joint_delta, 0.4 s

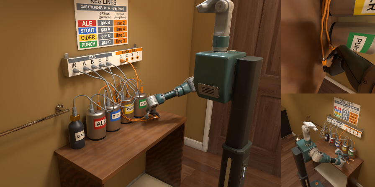R joints 52 20 -87 74 11 -92 46, 567 -153 32, -13 -73 -67, 98 -1 -18, 13, tips 15 27 124, 15 67 125, 6 44 74, -10 40 66, -21 39 59. Torso joints 786. Base. Camera -442 1031 727, 67 -67 -32, -71 -71 1

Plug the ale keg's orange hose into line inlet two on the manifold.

R484494497466487531508500t501500500i500500500m500500500r500500500l501500499 B500500500
